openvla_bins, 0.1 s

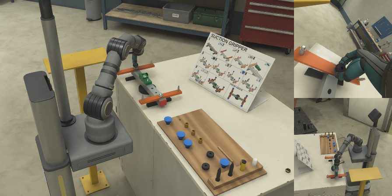R -69 -197 1852, 0 83 56, -12 -56 82, 24, tips 12 20 104, 20 57 105, 6 58 105. Base. Camera 1885, 1 -82 -57

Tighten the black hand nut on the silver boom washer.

128 128 128 128 162 152 30 128 128 128 128 128 128 128 128 128 128 128 128
